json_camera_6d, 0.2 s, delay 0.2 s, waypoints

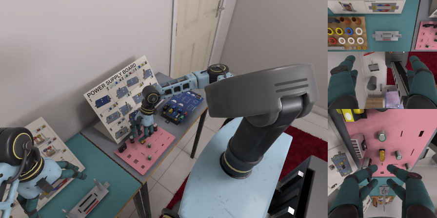R -114 130 873, -26 86 43, 80 44 -40, 18, tips 19 -17 131, 19 17 131, -19 17 131, -19 -18 131. L -278 214 471, -2 68 73, 61 -57 55, 112, tips 19 66 131, 19 -66 131, -19 -66 131, -19 66 131. Base. Camera 814, 2 -68 -73
{"right": {"position": [-0.114, 0.130, 0.873], "rotation": [0.534, -0.243, 0.810, 0.804, 0.444, -0.396], "gripper": 0.018, "thumb": [0.019, -0.017, 0.131], "index": [0.019, 0.017, 0.131], "middle": [-0.019, 0.017, 0.131], "ring": [-0.019, -0.018, 0.131]}, "left": {"position": [-0.278, 0.214, 0.471], "rotation": [-0.791, -0.456, 0.407, 0.612, -0.573, 0.545], "gripper": 0.112, "thumb": [0.019, 0.066, 0.131], "index": [0.019, -0.066, 0.131], "middle": [-0.019, -0.066, 0.131], "ring": [-0.019, 0.066, 0.131]}, "base": [0.000, 0.000, 0.000]}

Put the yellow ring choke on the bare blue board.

{"right": {"position": [-0.115, 0.133, 0.874], "rotation": [0.526, -0.248, 0.813, 0.809, 0.442, -0.388], "gripper": 0.018, "thumb": [0.019, -0.017, 0.131], "index": [0.019, 0.017, 0.130], "middle": [-0.019, 0.017, 0.130], "ring": [-0.019, -0.018, 0.131]}, "left": {"position": [-0.277, 0.214, 0.471], "rotation": [-0.791, -0.457, 0.407, 0.611, -0.573, 0.545], "gripper": 0.112, "thumb": [0.019, 0.066, 0.131], "index": [0.019, -0.066, 0.131], "middle": [-0.019, -0.066, 0.131], "ring": [-0.019, 0.066, 0.131]}, "base": [0.000, 0.000, 0.000]}
